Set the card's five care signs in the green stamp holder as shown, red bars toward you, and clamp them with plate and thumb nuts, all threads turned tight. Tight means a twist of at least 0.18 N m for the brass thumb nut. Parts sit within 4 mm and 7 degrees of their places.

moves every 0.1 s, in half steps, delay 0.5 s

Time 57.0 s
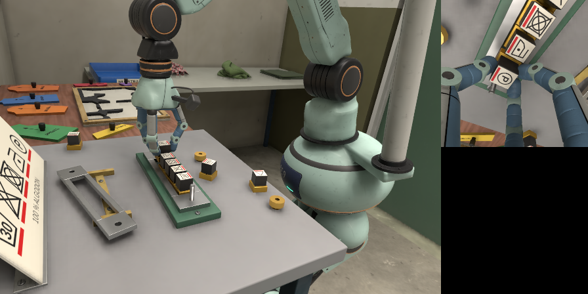C523 R471565397501600501411502454021t500469649i510506647m490505647e532457437

R500506500
hold
hold
Rt500498500i503502500m497502500
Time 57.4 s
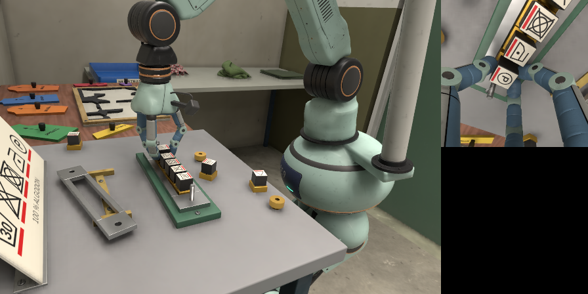C523 R471568397501600502411502454021t500469649i510506647m490505647e531458436

Rt500491501
Rt500490501
Rt500491501i503501500m497501500
Rt500494499i503502500m498501500
Ri502501500
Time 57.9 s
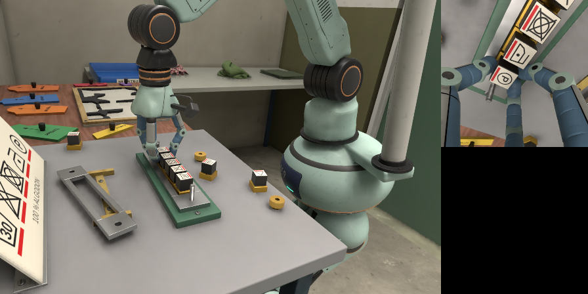C523 R471569397501600502411502454021t500468649i510506647m490505647e530458435

Rt500497498
Rt500496498
Rt500495499
Rt500493499m500501499
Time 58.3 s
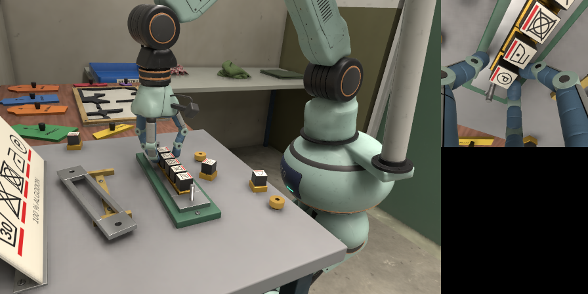C523 R471569397501600502411502454033t500458650i513507647m486507647e530458435

Rt500494499
hold
hold
R500494500t500499500
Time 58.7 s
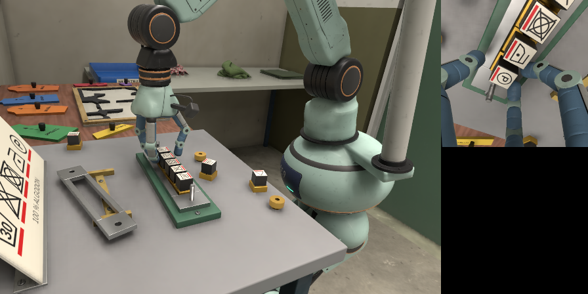C523 R471569397501600502411502454038t500453648i515508647m485508647e530458435

R500484500
R498464494
R489450485500498500500
R476452465498492501500
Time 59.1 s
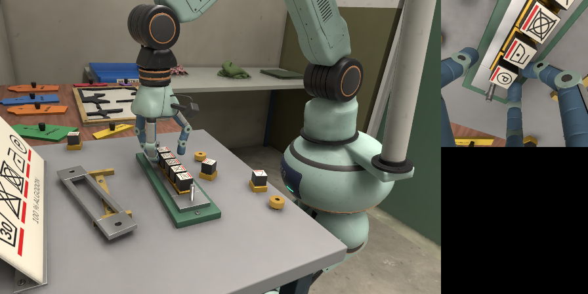C523 R471569397502600502411502454042t500446647i515508647m486509646e530458435

R460468443498488501500
R446492421498486501500
R436518408498482501500
R434536402498480501500
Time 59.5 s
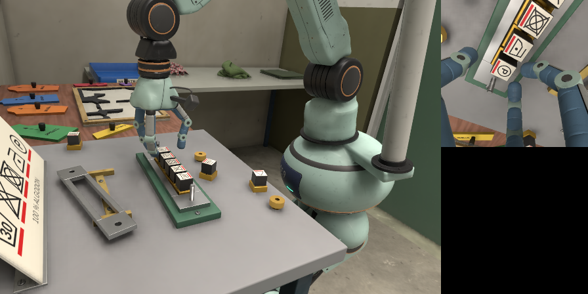C523 R471563396501600502412502453043t500446647i515508647m485509646e531457436

R435546406498482501500
R445540417497484503500
R457526436497488503500
R473510462497492503500
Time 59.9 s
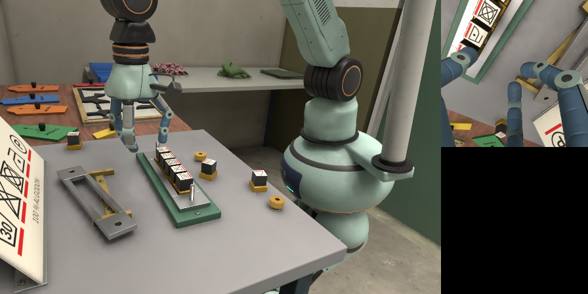C523 R461558382501600501416501445043t500446647i515508647m486509646e527462431

R485504480498496501500
hold
hold
hold
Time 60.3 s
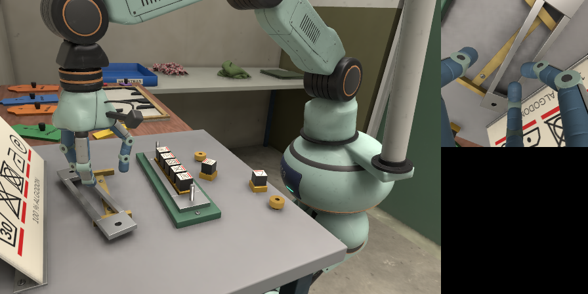C523 R448566363501600500424501435043t500446647i515508647m486509646e516482417

hold
hold
Ri503502500m497501500
hold
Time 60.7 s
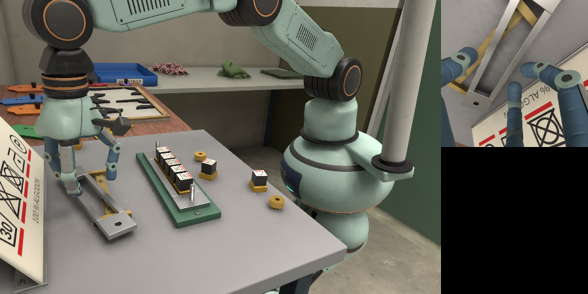C523 R446567360500600500426500433043t500446647i515508647m486509646e513491413

hold
Ri503502500m497502500
Ri503502500m497502500
Ri503502500m497502500
Ri504502500m496502500
hold
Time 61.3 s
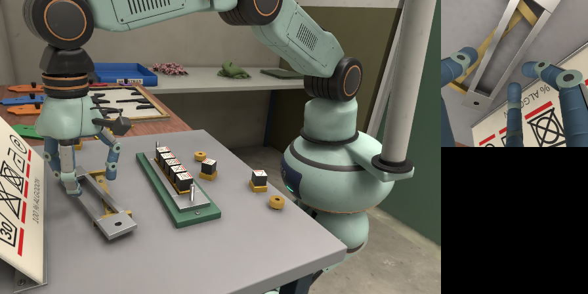C523 R446567360500600500426500433046t500446647i517510647m484509646e513490413

hold
Rm499501500
hold
hold
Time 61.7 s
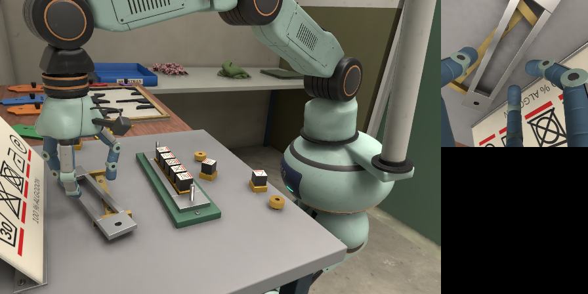C523 R446567360500600500426500433051t500446647i520512647m480511646e513490413

R500506500
R500514500
R500526500
R500532500
R503526501
R503516503
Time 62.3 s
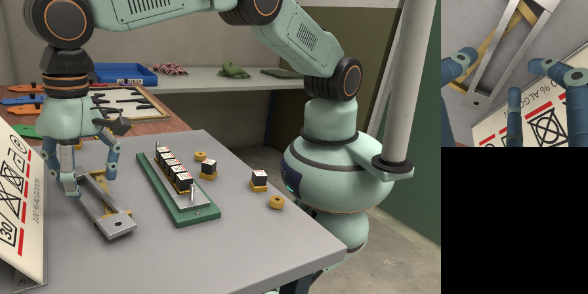C523 R446567360500600500426500433055t500446647i523513647m477513646e513490413

hold
R501502502
hold
hold
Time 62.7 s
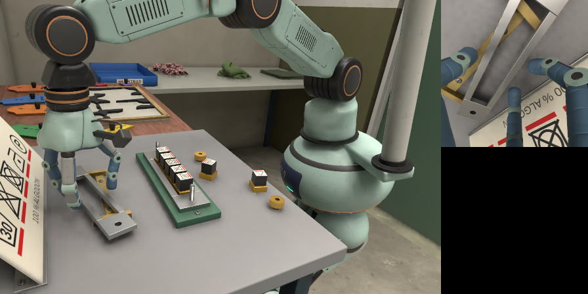C523 R446573360500600500426500433055t500446647i523513647m477513646e512492412

Rt500511500
Rt500513500
Rt500512500
Rt500511500
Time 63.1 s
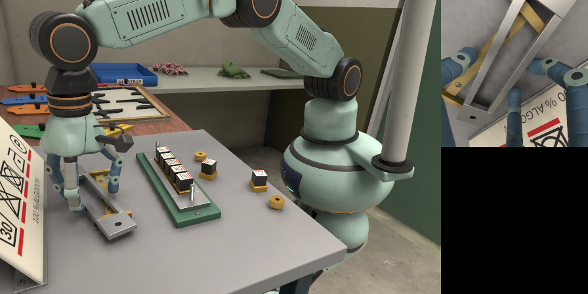C523 R446574360500600500426500433055t500446647i523513647m477513646e512491413

Rt500512499m499499501
Rt500511499i500498500m499497501
Ri500495499m499495500
R500500500i500492499m499492499
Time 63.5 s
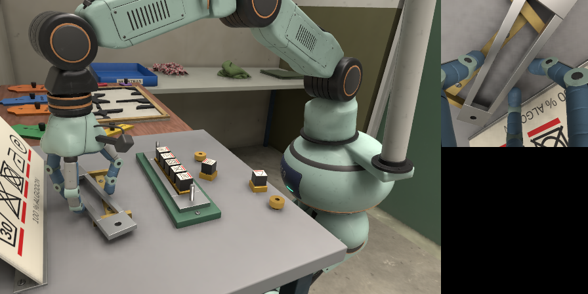C523 R446574360500600500426500433050t500455647i523514647m477514646e512491413

Ri499491498m500491498
Ri498490498m501491498
hold
hold
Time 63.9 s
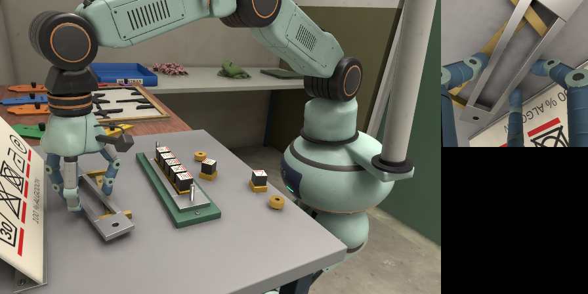C523 R446574360500600500426500433049t500459647i523516647m477516647e512491413

R503494503
R511486506501502502500
R528468519501506502500
R545450533500510500500
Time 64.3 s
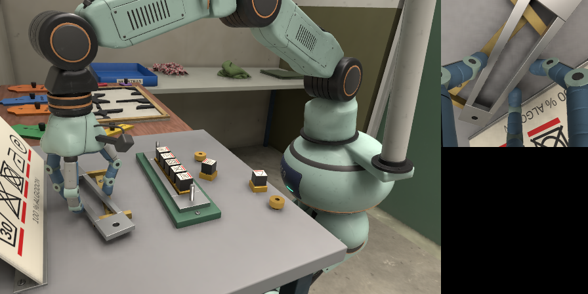C523 R446574360500600500426500433048t500458648i523514647m477514647e512491413

R565438550499516498500
R578442560499520498500
R587458565500520500500
R586480563502520499500
R571500552501518497500
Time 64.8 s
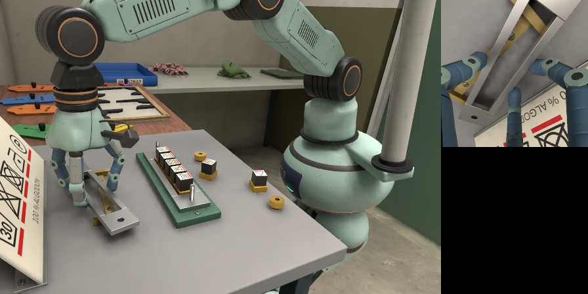C523 R449571362499600500424500435048t500457648i523514647m477514647e515486414

R554512540501514497500
R533514525501508497500
R516508513
R506502504
